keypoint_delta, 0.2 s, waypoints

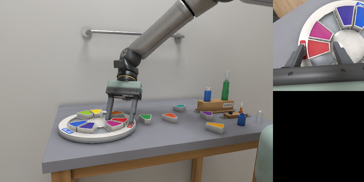R -48 194 558, -12 82 -56, -98 0 22, 64. Camera 1009, 0 19 98, 100 -2 0

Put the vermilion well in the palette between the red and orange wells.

R500496500500500500500500500
